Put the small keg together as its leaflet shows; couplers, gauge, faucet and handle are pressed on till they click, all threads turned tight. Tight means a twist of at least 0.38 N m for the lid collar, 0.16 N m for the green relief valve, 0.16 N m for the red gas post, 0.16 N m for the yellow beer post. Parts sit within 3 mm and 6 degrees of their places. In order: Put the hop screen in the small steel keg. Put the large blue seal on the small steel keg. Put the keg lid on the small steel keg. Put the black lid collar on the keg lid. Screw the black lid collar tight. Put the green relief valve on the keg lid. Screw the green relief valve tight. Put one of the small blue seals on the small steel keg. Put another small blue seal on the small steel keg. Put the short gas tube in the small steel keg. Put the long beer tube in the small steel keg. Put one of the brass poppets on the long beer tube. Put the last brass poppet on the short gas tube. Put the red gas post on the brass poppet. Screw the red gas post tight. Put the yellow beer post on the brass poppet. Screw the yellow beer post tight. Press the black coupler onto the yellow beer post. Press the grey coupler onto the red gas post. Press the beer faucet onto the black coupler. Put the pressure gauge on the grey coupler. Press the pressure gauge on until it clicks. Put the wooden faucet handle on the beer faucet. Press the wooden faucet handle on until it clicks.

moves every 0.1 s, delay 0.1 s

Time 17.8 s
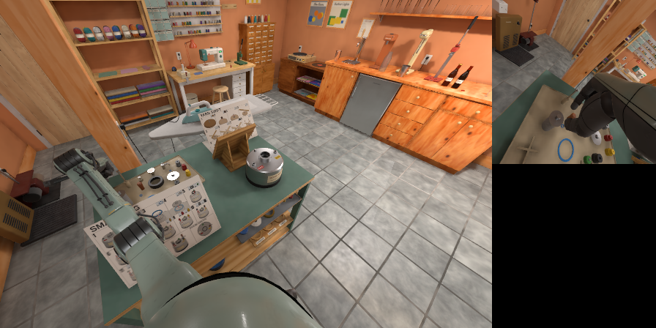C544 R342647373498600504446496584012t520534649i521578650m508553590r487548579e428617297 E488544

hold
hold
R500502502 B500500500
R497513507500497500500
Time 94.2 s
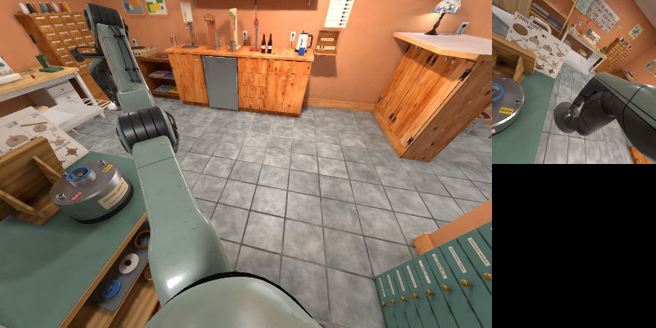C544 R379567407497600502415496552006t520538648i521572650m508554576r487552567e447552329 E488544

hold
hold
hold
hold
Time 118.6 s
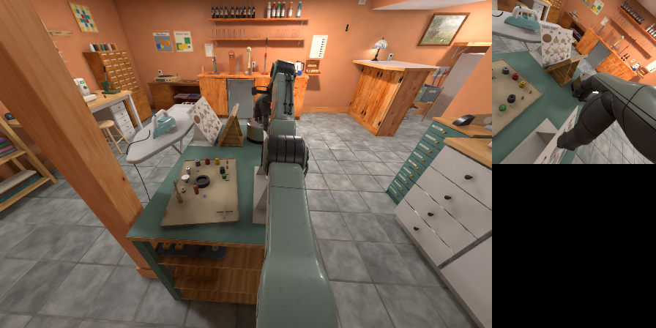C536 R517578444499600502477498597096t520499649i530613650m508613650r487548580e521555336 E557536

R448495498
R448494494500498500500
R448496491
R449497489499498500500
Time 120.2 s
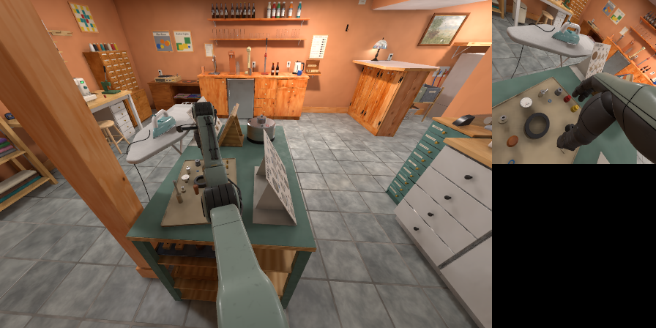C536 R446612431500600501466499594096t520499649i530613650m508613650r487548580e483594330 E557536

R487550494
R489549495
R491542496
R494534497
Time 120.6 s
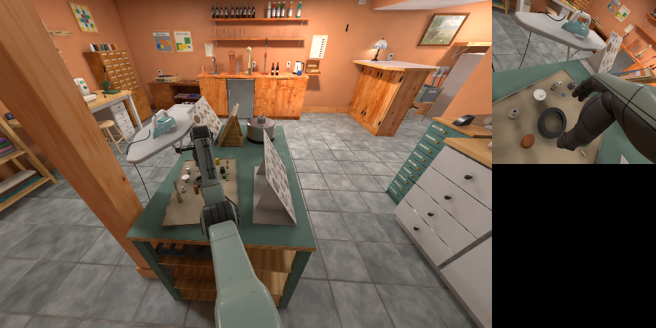C536 R441634429501600500465500594096t520499649i530613650m508613650r487548580e481607326 E557536

R497526498
R500518500
R500508500
R500502500
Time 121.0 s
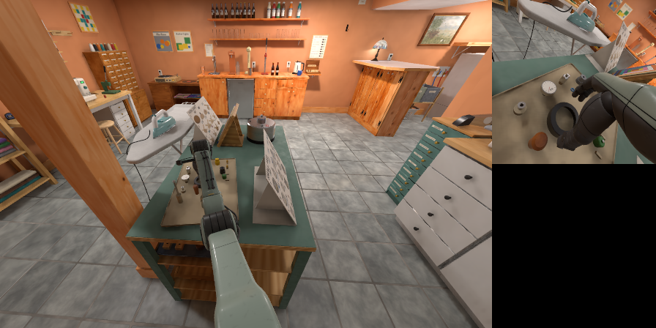C536 R439647428501600500465500594096t520499649i530613650m508613650r487548580e481612323 E557536

hold
hold
hold
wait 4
R501505500
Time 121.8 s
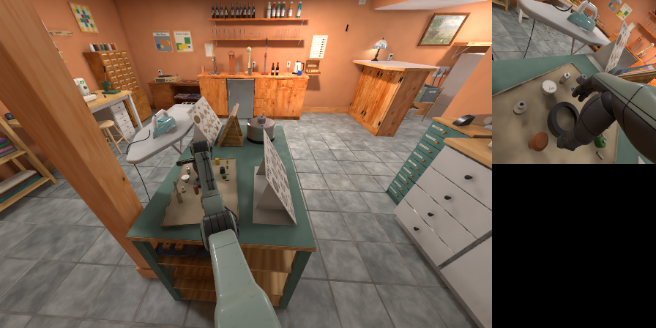C536 R439647428500600500465500594096t520499649i530613650m508613650r487548580e481612323 E557536

R502511500
R502514499
R500514500
R500511500
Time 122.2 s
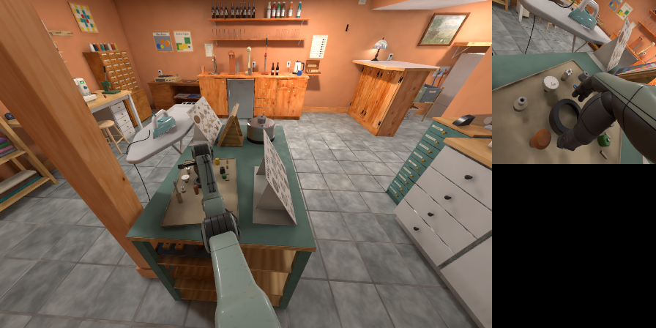C536 R439652428500600500465500594096t520499649i530613650m508613650r487548580e481614322 E557536

R500507500
R500504500501500501500
hold
R500500499500500500500
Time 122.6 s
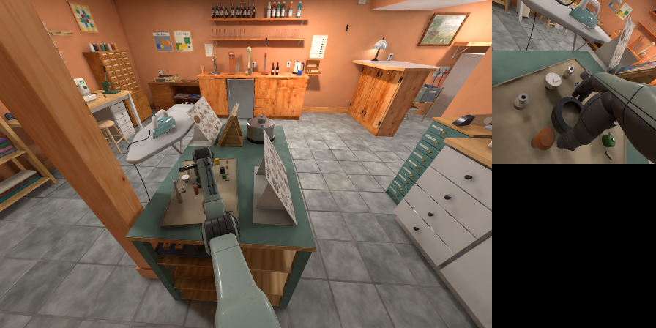C536 R439655428500600500465500594096t520499649i530613650m508613650r487548580e482616322 E557536

hold
R500500500t500502500i500499500m500498500
Rt500505500i500496500m500495500
Rt500505500m500495500
Rt500505500i500496500m500495500
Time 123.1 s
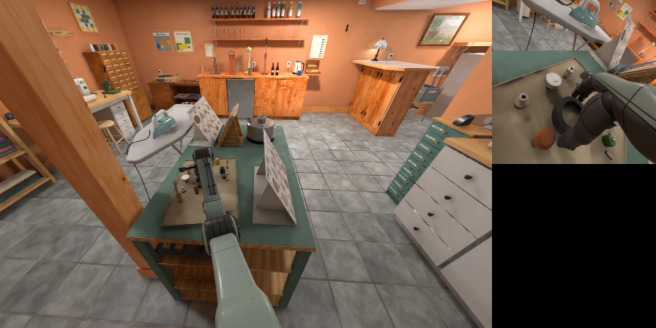C536 R439655428500600500465500594091t520501649i530612650m508611650r487548580e482616322 E557536

Rt500505500i500496500m500495500
Rt500505500i500496500m500495500
Rt500499500i500496500m501500500
Rt500499500i500496500
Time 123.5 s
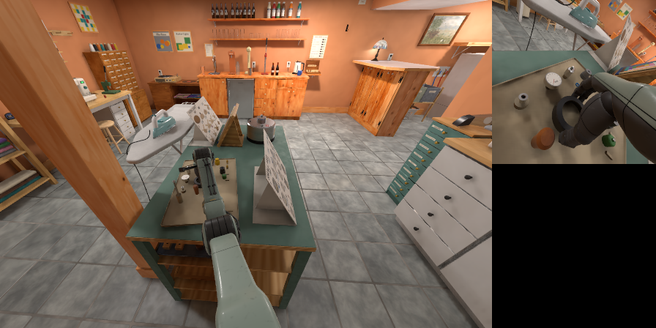C536 R439655428500600500465500594081t520506649i530607650m508606650r487548580e482616322 E557536

Rt500505500i500499500m500498500r500500499
Rt500512500i500498500m500495500r500500497
Rt500518500i500495500m499492499r500500496
Ri500493500r500500496
Rt501516499i500492500m500490499r500500496
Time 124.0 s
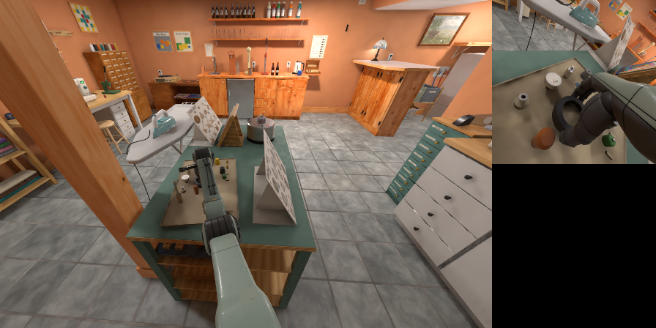C536 R439655428500600500465500594079t520508649i531606650m508606650r487548577e482616322 E557536

Rr500500497
Rr500500497
Rr500501497
hold
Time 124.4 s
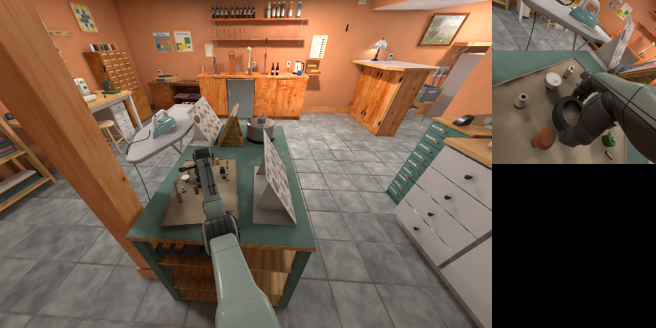C536 R439655428500600500465500594079t520508648i531605650m508605650r487549572e482616321 E557536

R500497500r500501497
R501483499
R501467499i499492500r500501498
R501455499
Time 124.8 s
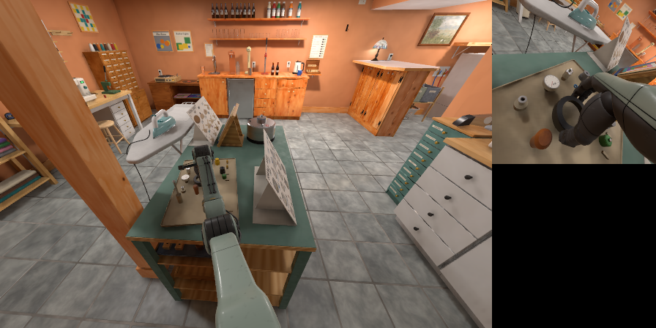C536 R439650428500600500465500594079t520508648i531605650m509605650r487550569e482615322 E557536

R501448499r500502499
R502446499
R502446499
R502446499
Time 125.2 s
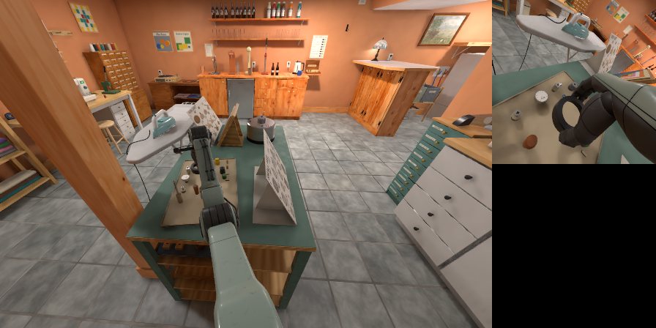C536 R440628427500600501465499594079t520508648i531605650m508605650r487552568e481607325 E557536

R502446499
R502446499
R501447499
R501447499
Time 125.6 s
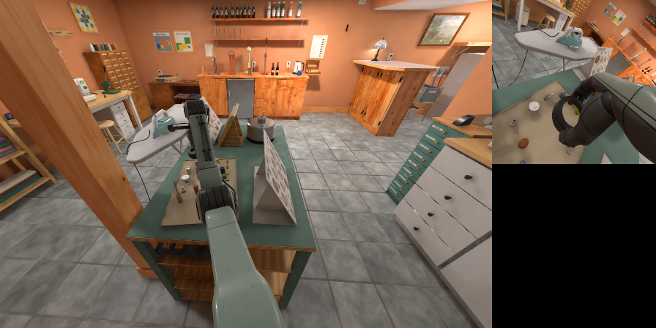C536 R441604427500600500465500594079t520508648i531605650m508605650r487552568e480592330 E557536

R502446499
R502446499
R502448498
R501455498
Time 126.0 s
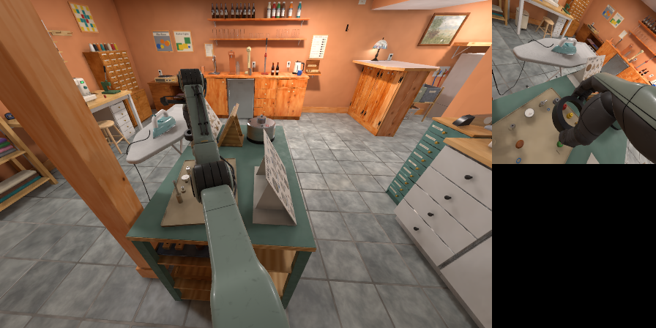C536 R441580427500600500465500594079t520508648i531605650m508605650r487552568e479573332 E557536

R501463499
R501472500
R501480500
R500490500
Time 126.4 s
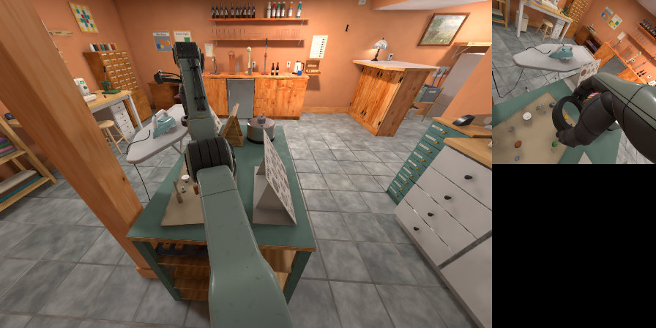C536 R442565426500600500465500594079t520508648i531605650m508605650r487552568e480555331 E557536

R500497500
hold
hold
B502500498
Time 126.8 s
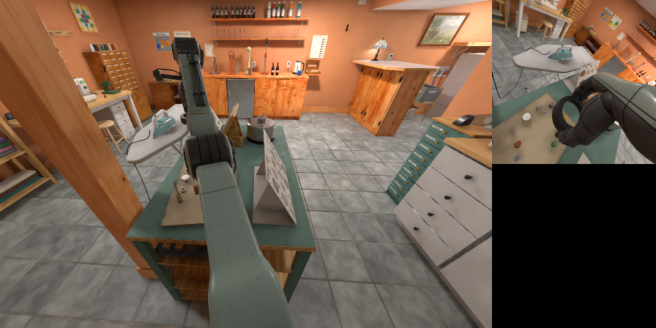C536 R442563426500600500465500594079t520508648i531605650m508605650r487552568e480552331 E557536

B507500491
B514500482
B522500475
R505500501 B529500470
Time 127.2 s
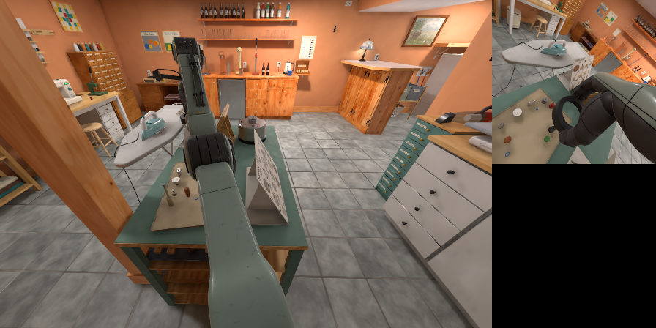C536 R442563426500600500465500594079t520508648i531605650m508605650r487552568e478553330 E557536

B535499465
B540499457
R502499500 B543499452
B545499448
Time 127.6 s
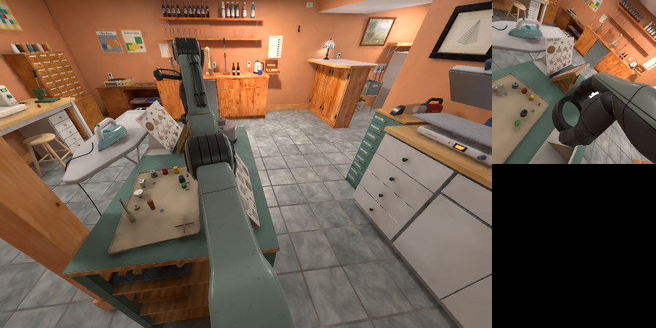C536 R442563426500600500465500594079t520508648i531605650m508605650r487552568e476553329 E557536

R502499500 B547499445
B547499443
B545499443
B542499446
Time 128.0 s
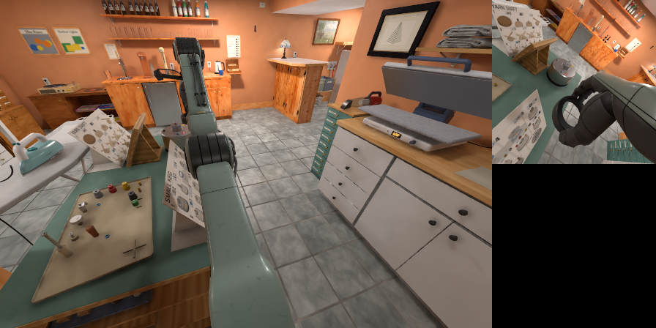C536 R443563426500600500465500594079t520508648i531605650m508605650r487552568e475552329 E557536

B538499451
B533500457
R498499498 B527500465
B520500472
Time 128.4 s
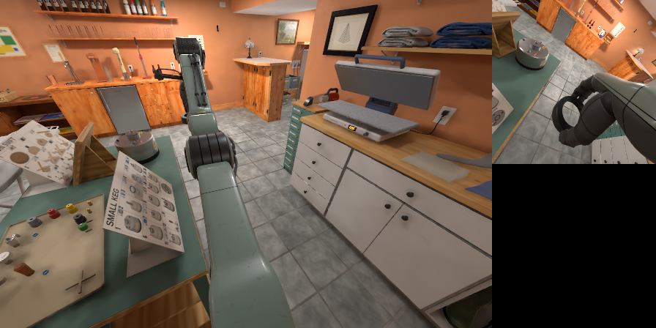C536 R442563426500600500465500594079t520508648i531605650m508605650r487552568e477552330 E557536

B512501481
R497499498 B505501491
R496499498
hold
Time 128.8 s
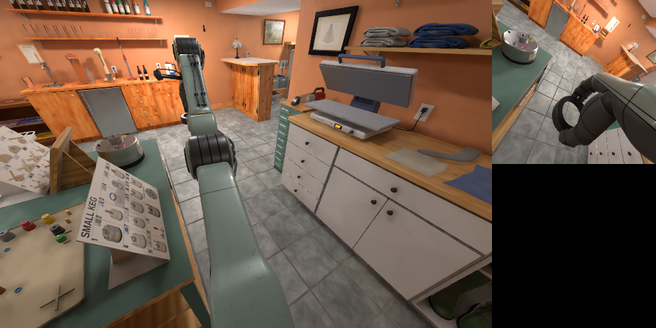C536 R442563426500600500465500594079t520508648i531605650m508605650r487552568e480553331 E557536

hold
hold
hold
hold
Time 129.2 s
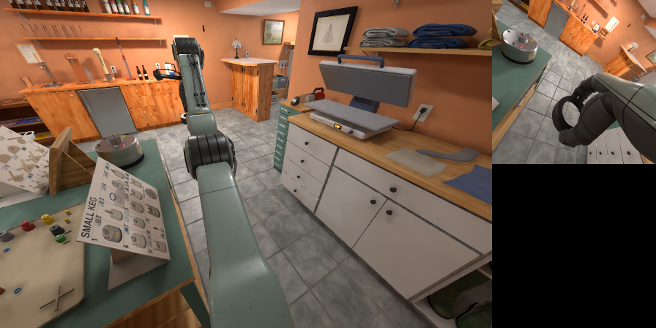C536 R442563426500600500465500594079t520508648i531605650m508605650r487552568e479553331 E557536

hold
B501500501
B503500504
B507500508
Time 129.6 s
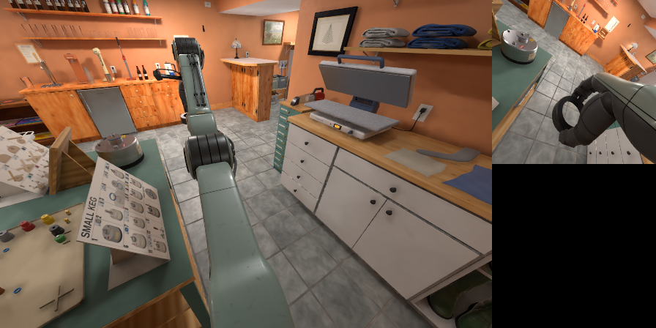C536 R442563426500600500465500594079t520508648i531605650m508605650r487552568e480553331 E557536

B511500512
B514500516
B518500520
B522500524
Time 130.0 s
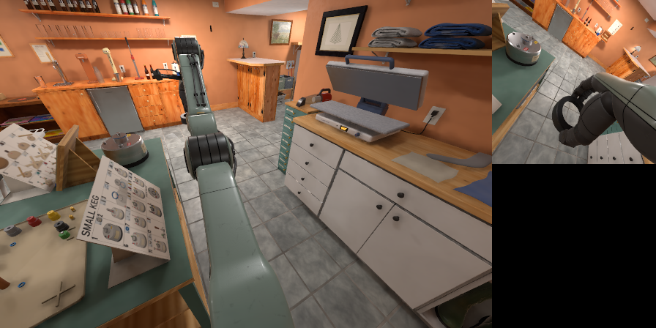C536 R442563426500600500465500594079t520508648i531605650m508605650r487552568e480553331 E557536

R500500500 B525501528
R500500500 B528501532
B531501534
B535501537
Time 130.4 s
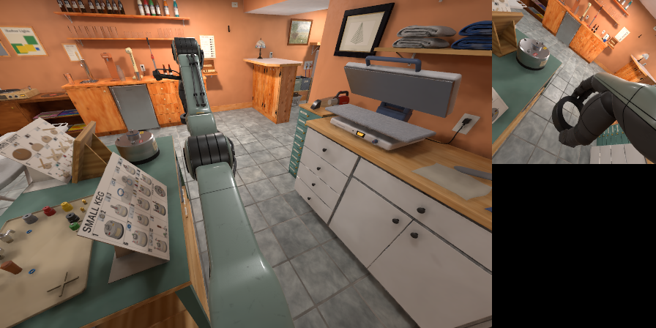C536 R442563426500600500465500594079t520508648i531605650m508605650r487552568e480553330 E557536

B538501542
R500500500 B541502546
B543502550
B546502551
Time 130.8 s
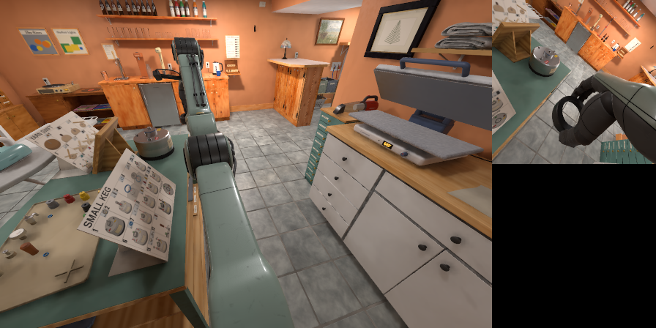C536 R441563426500600500465500594079t520508648i531605650m508605650r487552568e479553330 E557536

B549502554
B551503558
B552503560
B554503560
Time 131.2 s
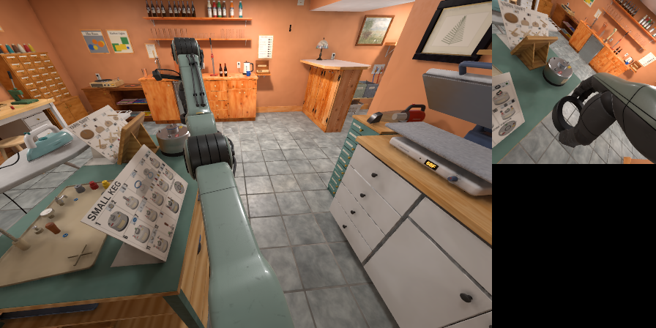C536 R441563426500600500465500594079t520508648i531605650m508605650r487552568e479553330 E557536

B556503562
R500499500 B558504565
B559504566
B560504566
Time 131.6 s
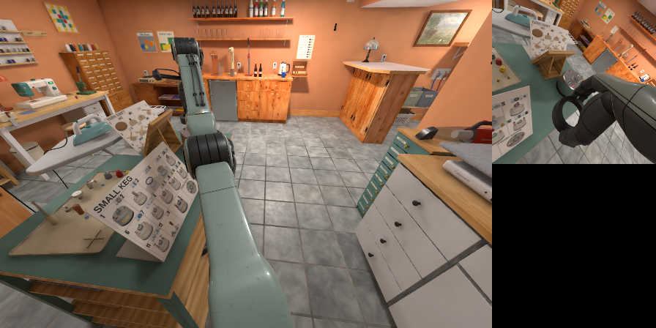C536 R441563426500600500465500594079t520508648i531605650m508605650r487552568e479552330 E557536

B560504567
B561504568
B562504568
B562505568
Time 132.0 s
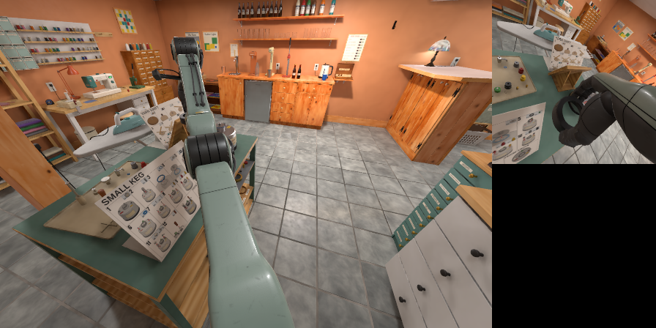C536 R441563426500600500465500594079t520508648i531605650m508605650r487552568e479552330 E557536

B561505569
B561504567
B560504565
B560504566
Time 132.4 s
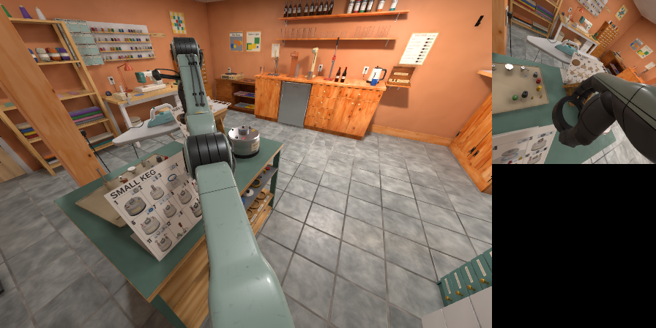C536 R441563426500600500465500594079t520508648i531605650m508605650r487552568e479552330 E557536

B559504565
B557504564
B555504562
B554504559
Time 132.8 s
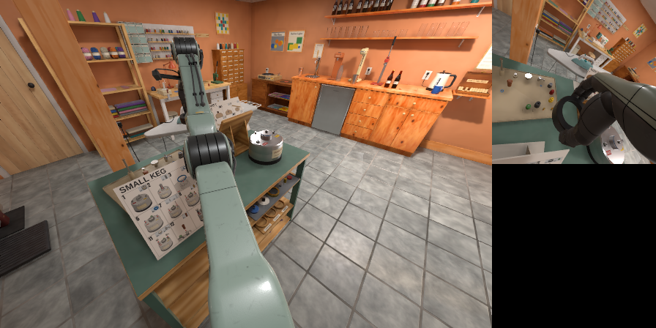C536 R441563426500600500465500594079t520508648i531605650m508605650r487552568e479552329 E557536

B553504557
R501500500 B550504554
B548503551
B545503547
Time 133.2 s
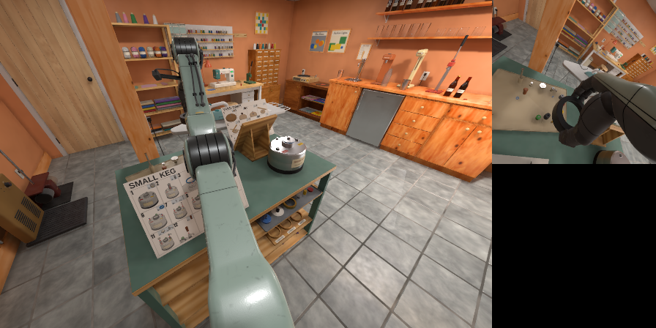C536 R441563426500600500465500594079t520508648i531605650m508605650r487552568e479552330 E557536

B543503544
B540502541
R501500500 B537502536
B534502533
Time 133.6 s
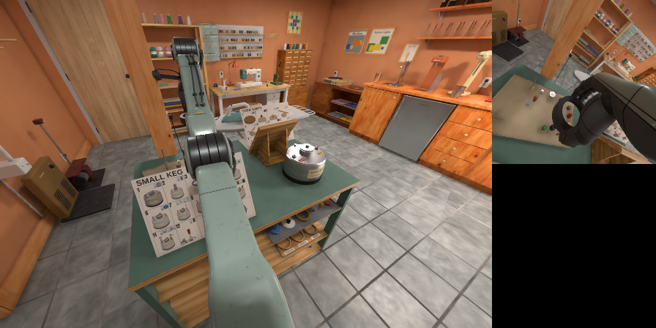C536 R441563426500600500465500594079t520508648i531605650m508605650r487552568e479553330 E557536

B531501530
B528501525
B524501522
R500499500 B521501519
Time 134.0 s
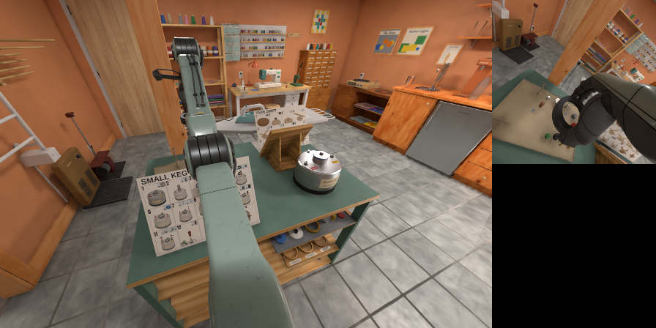C536 R442563426500600500465500594079t520508648i531605650m508605650r487552568e479553330 E557536

R501499500 B517501515
B514500512
B510500508
B506500506
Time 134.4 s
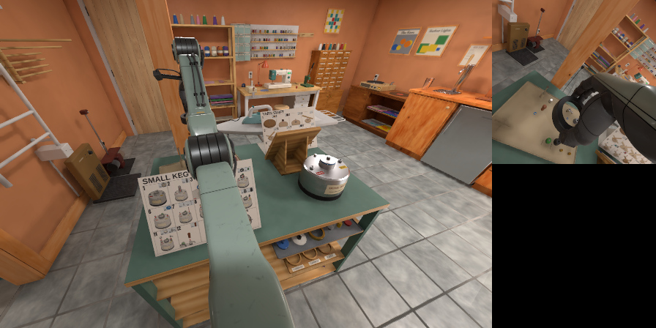C536 R442563426500600500465500594079t520508648i531605650m508605650r487552568e479552331 E557536

B502500504
hold
hold
Rt501517500i498492500m501491499
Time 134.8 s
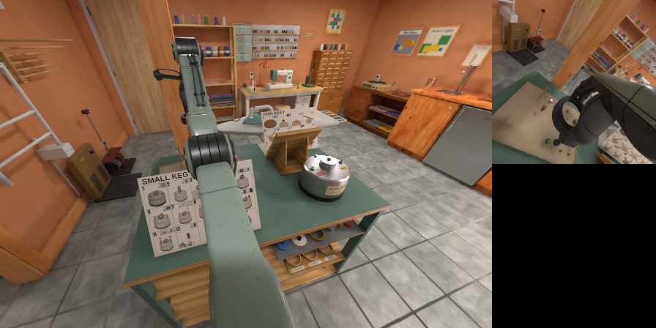C536 R442563426500600500465500594079t520508648i531605650m508605650r487552568e480553331 E557536

hold
hold
hold
hold
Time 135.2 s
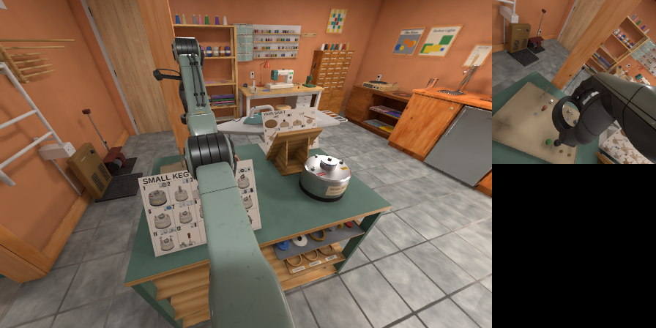C536 R442563426500600500465500594079t520508649i530605650m509605650r487552568e480553331 E557536

hold
R515503499500502500500
R532506499500504500500
R544509499500506500500
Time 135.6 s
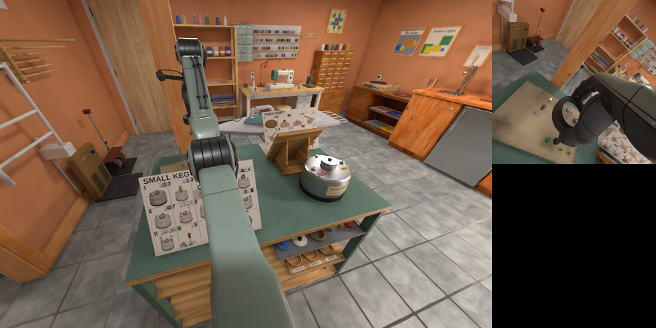C536 R447564426500600501467500594079t520508649i530605650m509605650r487552568e481555332 E557536

R550510499500507500500
R552511498499507500500
R552510498499507500500
R552510498499507500500
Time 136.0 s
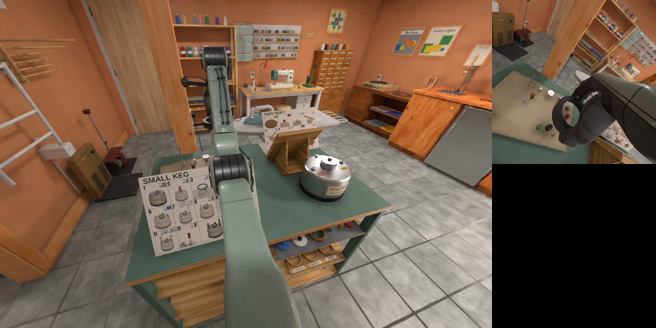C536 R468568426500600501477499597079t520508649i530605650m509605650r487552568e490569335 E557536

R552510498499507500500
R552510498499507499500
R551510498500507499500
R551510498500507500500
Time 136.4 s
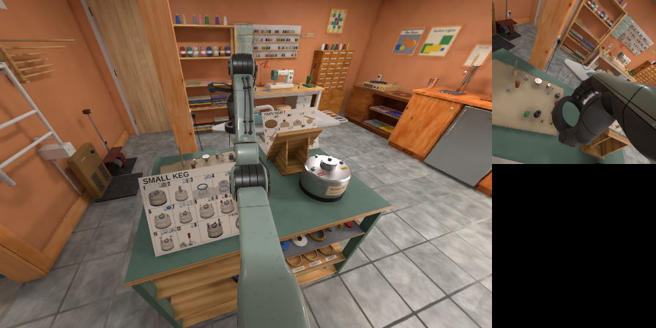C536 R491573425500600500487500599079t520508649i530605650m509605650r487552568e502578337 E557536

R551511498499507500500
R551510499499507499500
R550510499500507499500
R550510498500507500500
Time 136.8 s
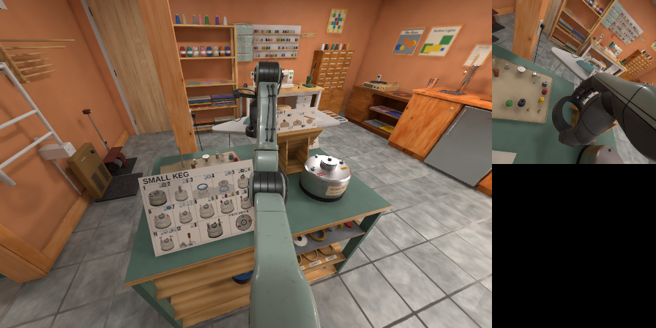C536 R514578424500600500498500600079t520508649i530605650m509605650r487552568e515584336 E557536

R551510498500507500500
R551510498500507500500
R551510498500507499500
R550510498500507499500
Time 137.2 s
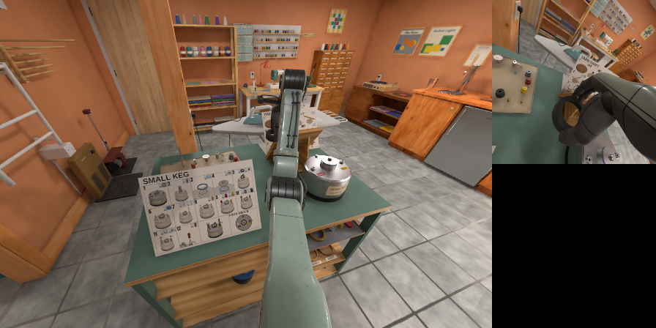C536 R537583423499600500509500600079t520508649i530605650m509605650r487552568e527587335 E557536

R550510498500507500500
R551511499500507500500
R551511498500507499500
R550511498500507499500
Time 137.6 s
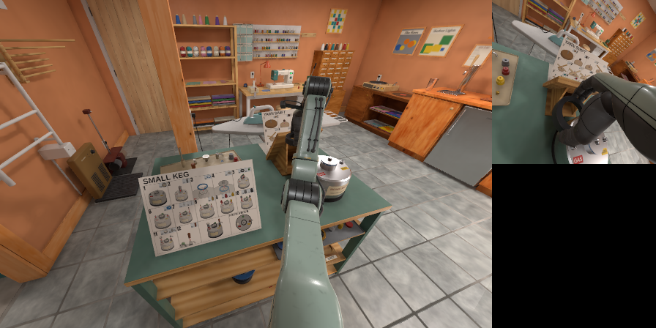C536 R560588423500600500520500598079t520508649i530605650m509605650r487552568e539588332 E557536

R550511498500507500500
R550512498501507500500
R550513498501507499500
R549514499500507499500
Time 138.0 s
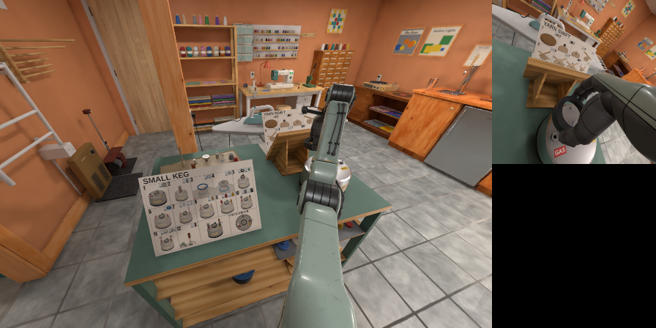C536 R582593422499600500530500595079t520508649i530605650m509605650r487552568e550587328 E557536

R546515499500507500500
R538517499501506500500
R529517499501505499500
R516517500
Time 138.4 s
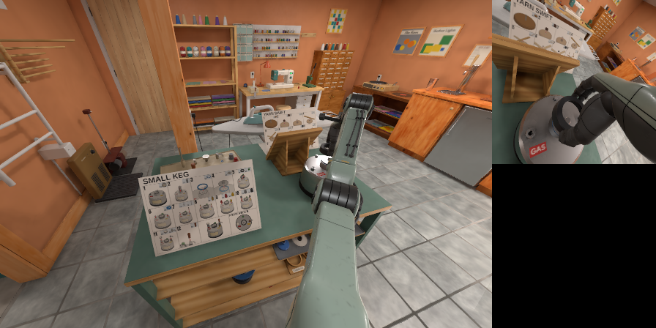C536 R601601422499600500539501592079t520508649i530605650m509605650r487552568e558583325 E557536

R505515500
R500509500
hold
hold
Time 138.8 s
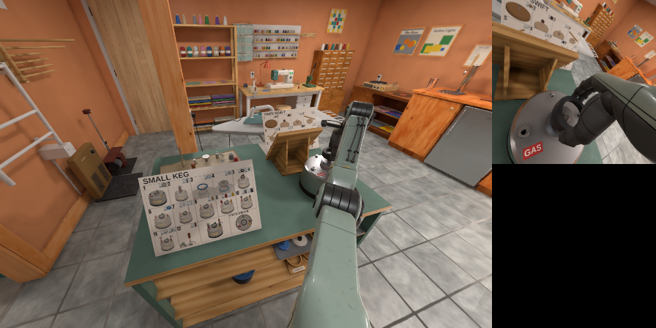C536 R604606421500600500541500591079t520508649i530605650m509605650r487552568e559586324 E557536

hold
R499500500500501500500
hold
R500499500
Rt500517500i500492501m499491499r500500499
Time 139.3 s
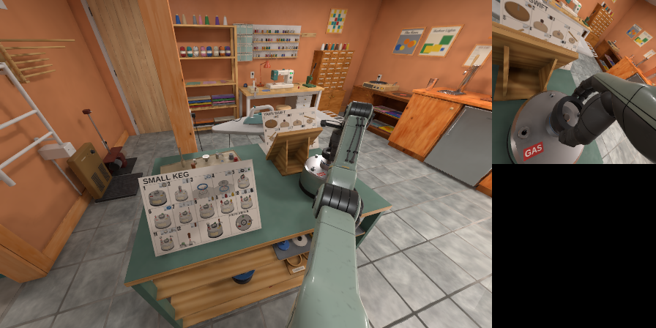C536 R604606422500600500542500591079t520508649i530605650m509605650r487552568e559586324 E557536

hold
hold
hold
hold
